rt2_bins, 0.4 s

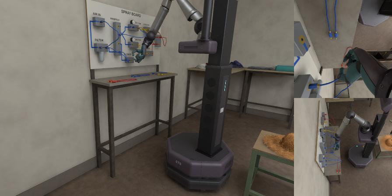R 490 302 948, 36 88 -32, -36 -18 -92, 10, tips 17 29 107, 18 65 107, 6 43 74, -10 40 66, -21 39 59. Base. Camera -670 1207 996, 71 -66 -25, -67 -74 2

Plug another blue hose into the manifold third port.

0 128 111 105 97 107 163 228 128 128 128 128 128 128 128 128 128 128 128 128 128 128 128 128 128 128
